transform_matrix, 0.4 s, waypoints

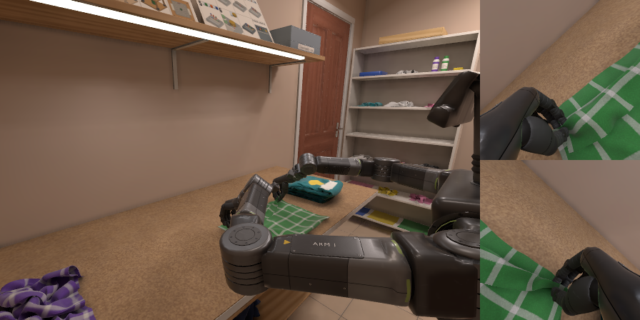R 698 -177 30, 10 0 -100, 99 9 10, 1, tips 16 42 123, 21 58 125, 4 58 125, -12 55 122, -28 57 110. L 657 131 30, 13 -1 -99, -99 8 -13, 1, tips 16 -42 122, 21 -57 125, 4 -58 125, -12 -56 122, -28 -58 109. Base. Camera 77 659 468, 71 -67 -24, -69 -73 0
right matrix: -0.093 0.991 0.095 0.698 0.996 0.093 0.004 -0.177 -0.005 0.095 -0.995 0.030; gripper: 0.001; thumb: 0.016 0.042 0.123; index: 0.021 0.058 0.125; middle: 0.004 0.058 0.125; ring: -0.012 0.055 0.122; little: -0.028 0.057 0.110
left matrix: -0.078 -0.989 0.127 0.657 -0.997 0.078 -0.008 0.131 -0.002 -0.127 -0.992 0.030; gripper: 0.001; thumb: 0.016 -0.042 0.122; index: 0.021 -0.057 0.125; middle: 0.004 -0.058 0.125; ring: -0.012 -0.056 0.122; little: -0.028 -0.058 0.109
base: 0.000 0.000 0.000

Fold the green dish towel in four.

right matrix: -0.093 0.987 0.134 0.705 0.996 0.093 0.012 -0.177 -0.001 0.134 -0.991 0.031; gripper: 0.020; thumb: 0.015 0.030 0.124; index: 0.021 0.064 0.125; middle: 0.004 0.063 0.125; ring: -0.013 0.064 0.122; little: -0.028 0.066 0.110
left matrix: -0.079 -0.978 0.192 0.659 -0.997 0.078 -0.015 0.132 0.000 -0.192 -0.981 0.031; gripper: 0.021; thumb: 0.015 -0.029 0.124; index: 0.021 -0.064 0.125; middle: 0.004 -0.064 0.125; ring: -0.012 -0.064 0.121; little: -0.028 -0.066 0.109
